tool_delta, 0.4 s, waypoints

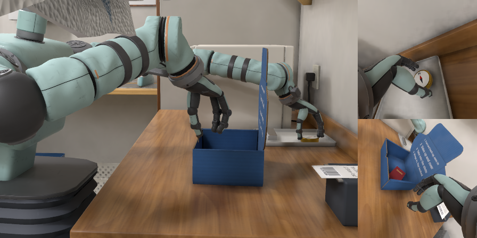R 55 166 847, 7 100 5, 79 -8 61, 29, tips 13 18 104, 18 60 105, 4 60 105. L 384 272 1308, 7 98 -16, -90 0 -44, 66, tips 13 -1 105, 18 -80 106, 4 -81 105. Base. Camera 298, 0 17 99, 100 0 0

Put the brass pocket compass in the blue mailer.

R500500500500500500501t500500500m501501500 L499501507500500500502t500503499i500500499m500502500 B500500500
